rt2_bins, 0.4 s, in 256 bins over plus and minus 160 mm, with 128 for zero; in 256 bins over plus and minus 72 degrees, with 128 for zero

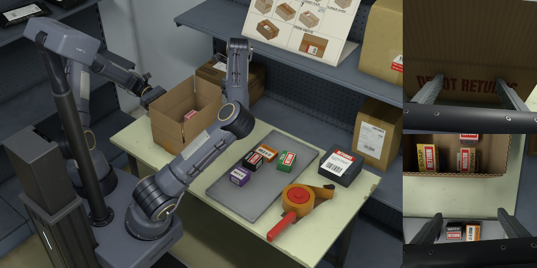R 558 -111 217, -1 11 -99, 99 11 1, 94. L 487 165 77, 1 -97 -24, -100 -1 -1, 90. Base. Camera -490 -941 1218, 54 52 -66, 66 -75 -5

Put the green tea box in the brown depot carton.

0 134 53 90 128 128 134 38 128 128 128 128 128 128 45 128 128 128
